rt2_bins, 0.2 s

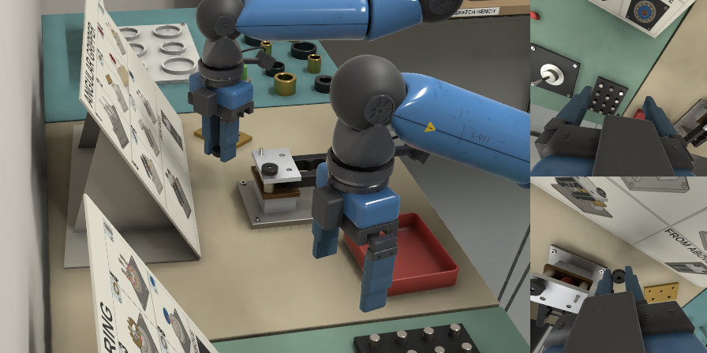R 597 -245 64, 0 0 -100, 61 -79 0, 24. L 534 217 162, 0 0 -100, 24 -97 0, 94. Base. Camera 819 961 770, -20 -83 -52, -98 22 4

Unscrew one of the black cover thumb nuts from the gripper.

0 131 125 112 128 129 51 255 128 128 128 128 128 128 0 128 128 128
